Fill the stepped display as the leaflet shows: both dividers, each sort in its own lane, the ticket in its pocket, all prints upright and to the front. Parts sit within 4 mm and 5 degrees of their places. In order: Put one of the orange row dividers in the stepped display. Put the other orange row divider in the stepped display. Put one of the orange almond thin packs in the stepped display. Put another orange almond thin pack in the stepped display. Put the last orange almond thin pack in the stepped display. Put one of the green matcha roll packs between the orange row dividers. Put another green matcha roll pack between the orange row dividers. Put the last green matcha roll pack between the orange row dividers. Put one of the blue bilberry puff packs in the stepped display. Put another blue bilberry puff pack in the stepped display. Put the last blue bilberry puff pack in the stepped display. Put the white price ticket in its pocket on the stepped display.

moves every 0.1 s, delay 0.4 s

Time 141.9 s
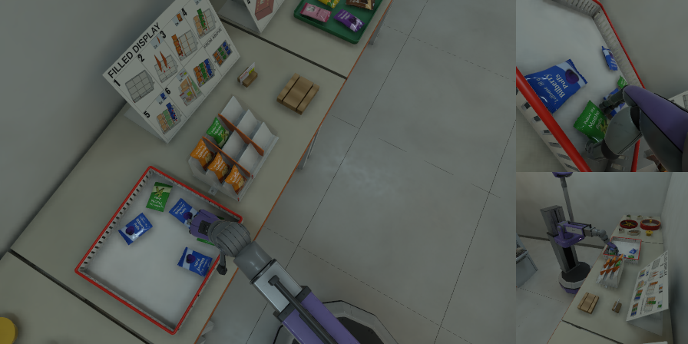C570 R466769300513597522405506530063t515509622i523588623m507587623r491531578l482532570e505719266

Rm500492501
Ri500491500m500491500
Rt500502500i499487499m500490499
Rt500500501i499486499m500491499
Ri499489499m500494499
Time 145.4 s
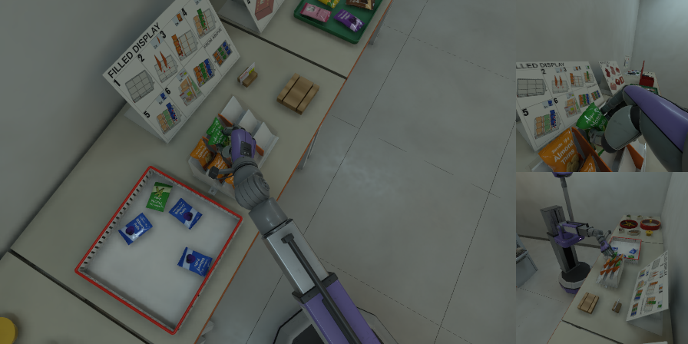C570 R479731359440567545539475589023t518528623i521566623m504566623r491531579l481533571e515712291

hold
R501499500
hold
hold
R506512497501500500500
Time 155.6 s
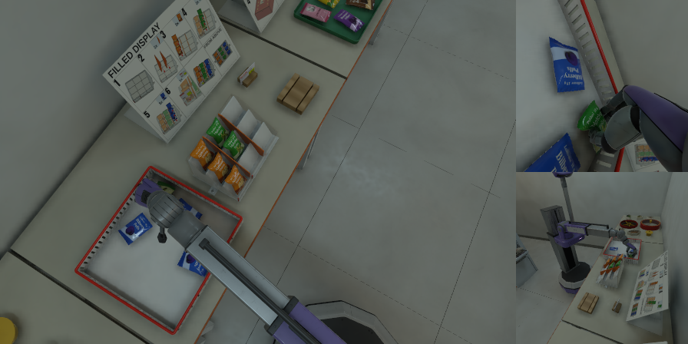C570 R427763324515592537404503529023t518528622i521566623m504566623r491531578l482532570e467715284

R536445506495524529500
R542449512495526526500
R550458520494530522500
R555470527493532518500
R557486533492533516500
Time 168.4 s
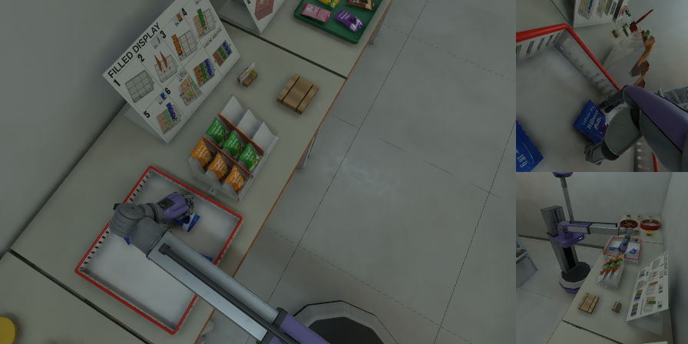C570 R444768311517597482558505581068t515506622i524589623m507589623r491531578l482532570e443719281

Rt503522500i498486501m497492502
Rt503521500i498486501m498492501
Rt502514499i499486500m500491500
Rt501508498i499488499m500490499
Rt500504499i500492499m500490499
Rt500501500i500495499m500490499
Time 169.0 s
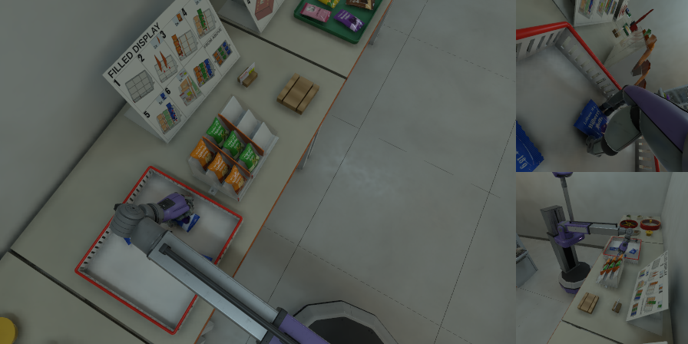C570 R444768311517597482558505581040t517524622i522577624m504581624r491531578l482532570e443719281

hold
Ri500498500
Rt500502500
Rm500499500
hold
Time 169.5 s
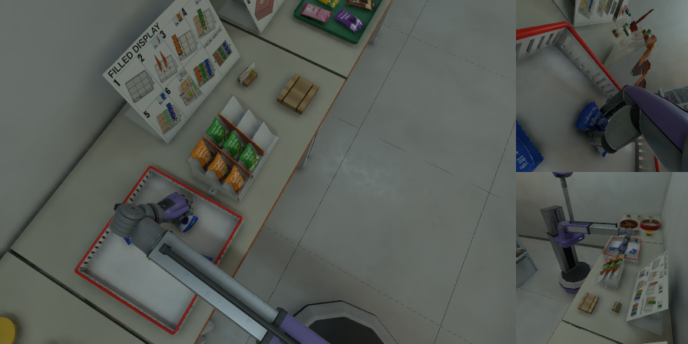C570 R444768311517597482558505581024t518528622i521566623m504567623r491531578l482532570e443719281

hold
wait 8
R501494500
R502487500500500501500
R504476501503499503500
R507465502507499506500
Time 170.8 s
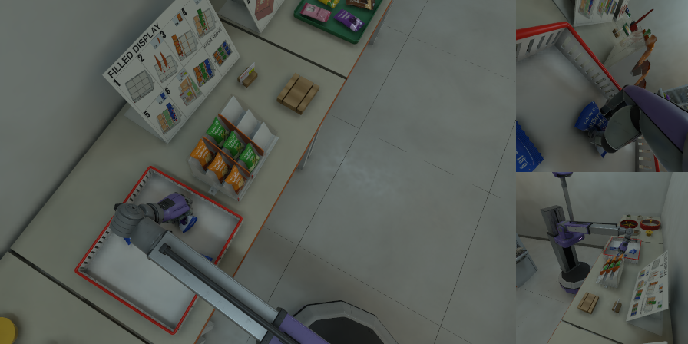C570 R444768311517597482558505581023t518528623i521566623m504566623r491531578l482532570e443719281

R515452508516499513500
R524443515523499519500
R533440524526499522500
R535443532525499521500
R535449542521499517500
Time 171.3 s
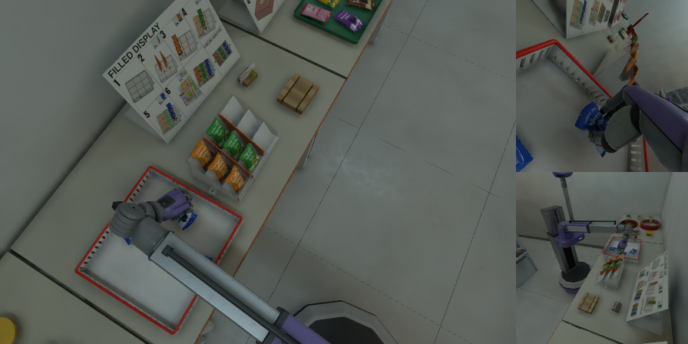C570 R446756313509599492557502582023t518528623i521566623m504566623r491531578l482532570e450708278

R532456549517499513500
R530464558514499508500
R527472563511498505500
R524480568509498504500
R523486570508497506500
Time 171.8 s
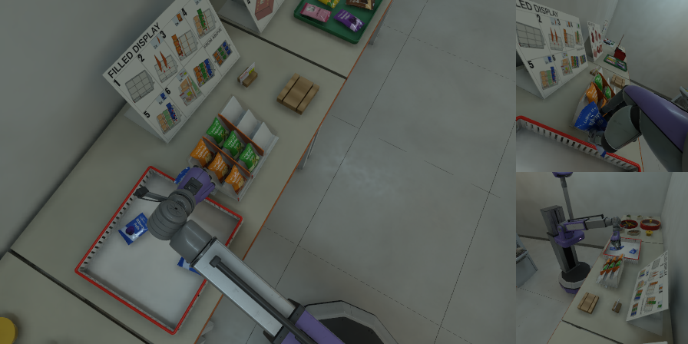C570 R460730331479594528557489582023t518528623i521566623m504566623r491531578l482532570e477693276

R523493572510495512500
R525498571513493519500
R525507565516492527500
R524513554517491531500
R522521537514492528500
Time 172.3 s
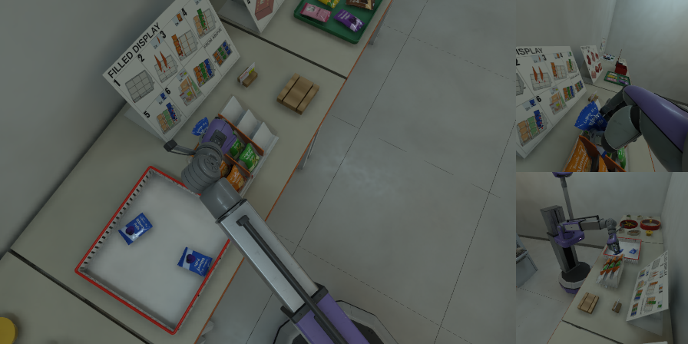C570 R471720364467586540554483582023t518528623i521566623m504566623r491531578l482532570e491690300

R517522520510495520500
R510516507505498511500
R504507502
hold
hold
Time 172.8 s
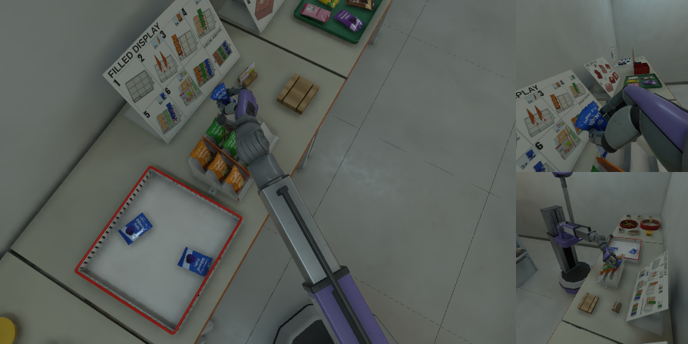C570 R480726387432554549550486585023t518528623i521566623m504566623r491531578l482532570e514709316

hold
hold
R501499499
hold
hold
R501499499
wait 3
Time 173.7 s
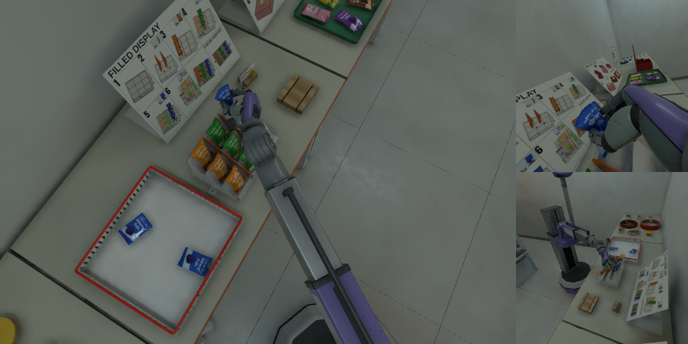C570 R481728387430551550551486585023t518528623i521566623m504566623r491531578l482532570e515712316

R504512497501499500500
R508525494
R510530494
R510526495
R508521497
R506516498
R504509499
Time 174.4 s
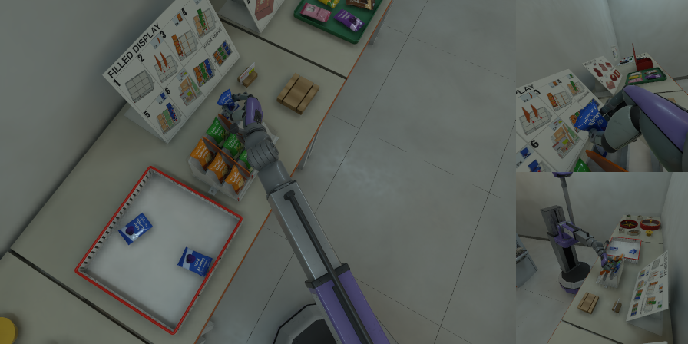C570 R483736386429550550550485585023t518528623i521566623m504566623r491531578l482532570e517719314

R502503499
hold
hold
hold
Rt499494499i500506500m500507499
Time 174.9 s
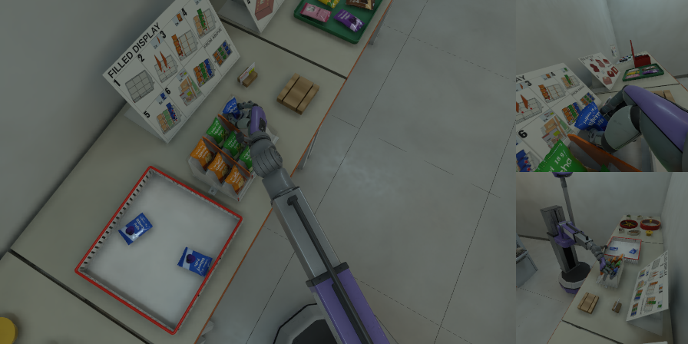C570 R485743385429550550550486585023t518528623i521566623m504566623r491531578l482532570e520725313

hold
Ri500506500m500505500
Rt498491500i500502500
Rt497488501
Rt496486501
Rt495485502
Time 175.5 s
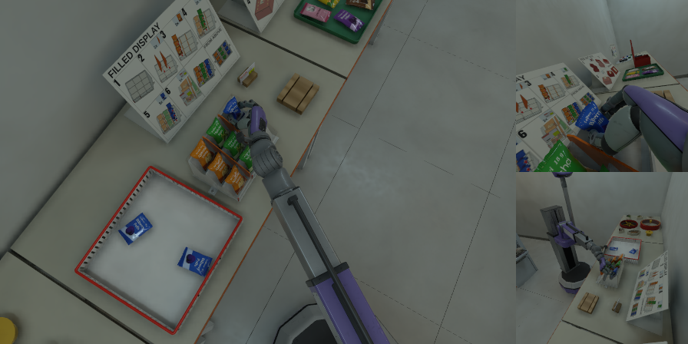C570 R485743385429550550550486585031t518526621i521572623m504572623r491531578l482532570e520725313

Rt495484501
Rt494484501
Rt494487501
Rt494488501m500501500
Rt494489500
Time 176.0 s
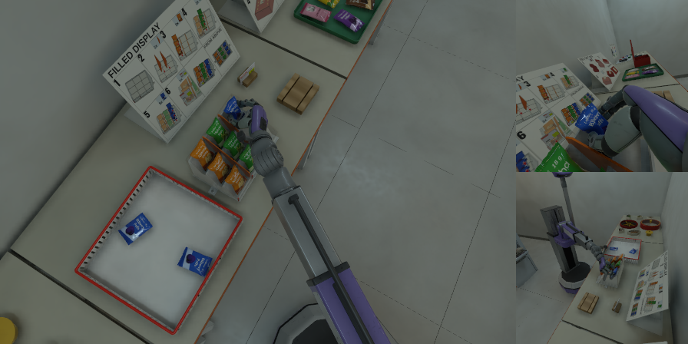C570 R486743386429550550550486585036t517522623i521573623m504572623r491531578l482532570e520725314

hold
R500499496t500501498i503501500m502501500
R502497495t500497498i503504500m502504500
R506493494
R509490494t499493500
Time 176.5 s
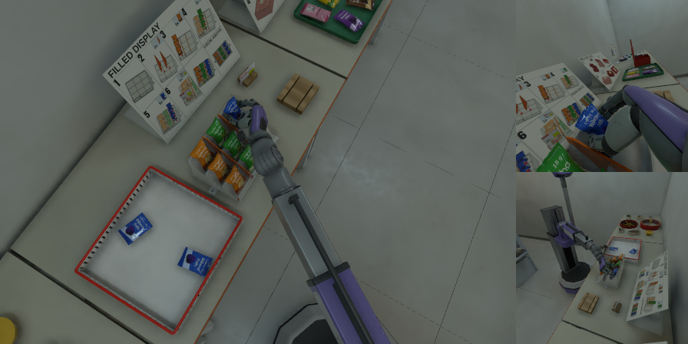C570 R485742386429550549550486586036t515521623i521573623m504573623r491531578l482532570e520725314

R511489494
R511489494t500499501
R509491495
hold
Rt500501500
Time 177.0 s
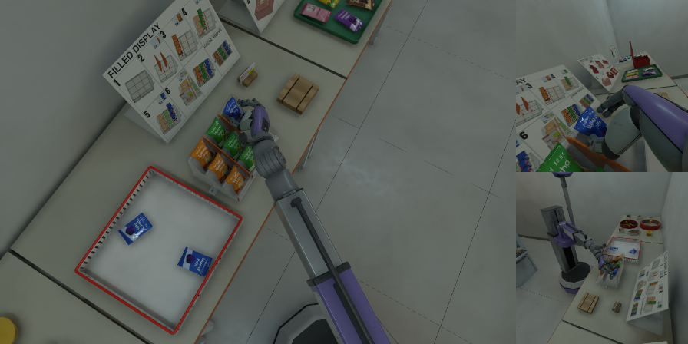C570 R488740383429550550550486585044t515518622i524576623m506577623r491531578l482532570e522722311

hold
hold
R504493493502502494500t500498500i500503500m500502500
R507488486504503486500t500494500i500506500m500506500
R507486478508505478500t500491500i500509500m500509500
R504489474512505473500t500490500i500510500m500510500
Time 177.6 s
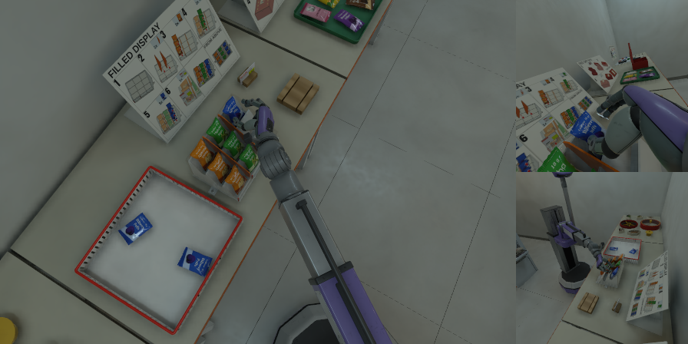C570 R490738382429550550550486585044t515518622i524577623m506577623r491531578l482532570e524721310

R501491469517503470500
R499494467520500470500
R498498464522494471500
R496501463521488472500
R495505462518480474500
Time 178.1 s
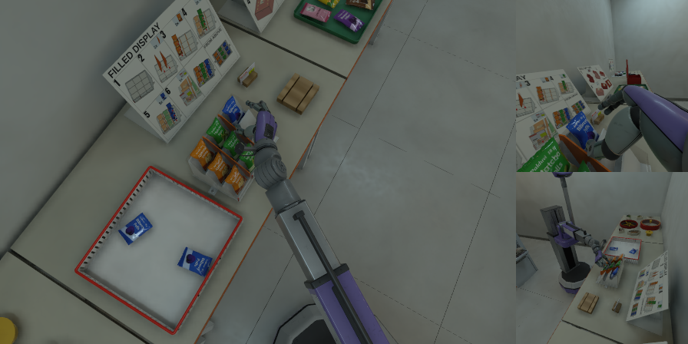C570 R493733374450562560547461579064t515508622i524587623m506587623r491531578l482532570e519718298

R493507463514474477500
R493509464509469480500
R492509465505466481500
R492509465503464481500
R491508466502465481500
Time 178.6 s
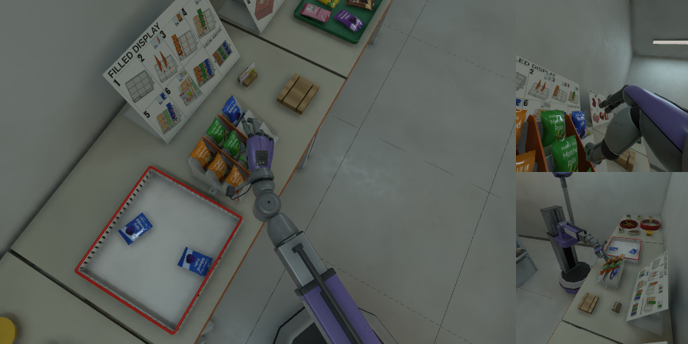C570 R492733357466558574505423563068t515506622i524589623m506589623r491531578l482532570e525727281

R488507465501466478500
R486506464500468476500
R484505462500470474500
R483504460500471473500
R480503455501470473500
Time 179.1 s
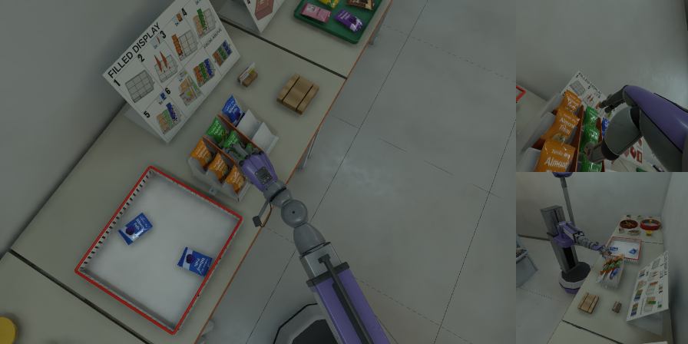C570 R486738340451566556449426543068t515506622i524589623m506589623r491531578l482532570e539724280

R479503453503470475500
R478503450505468478500
R477503449506466481500
R477503448507464484500
R477504448508463487500
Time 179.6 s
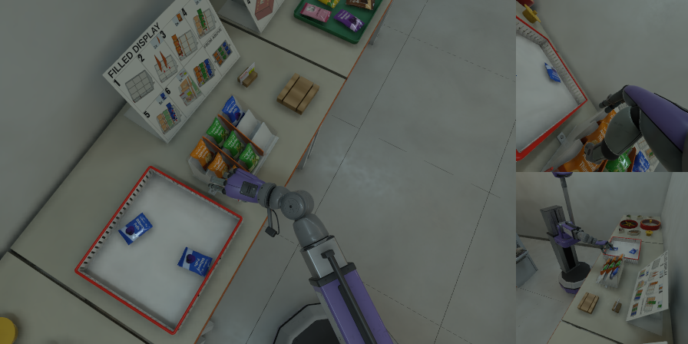C570 R478741319462585536409458505068t515506622i524589623m506589623r491531578l482532570e533711281

R478505449508462489500
R479507452508462491500
R481510457508462493500
R484514462507463494500
R488519472505470496500
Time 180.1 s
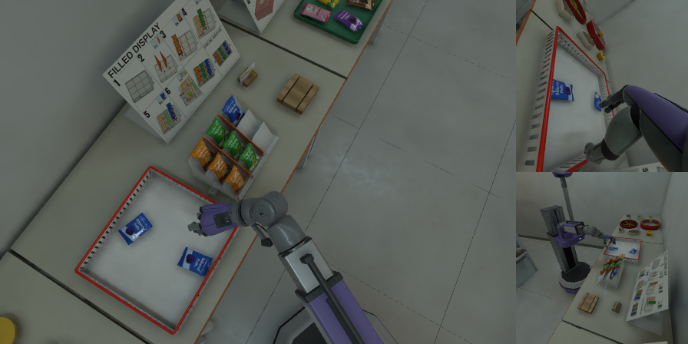C570 R467744295470591529414488450068t515506622i524589623m506589623r491531578l482532570e517705276

R493522483503480498500
R498516493501490499500
hold
hold
hold
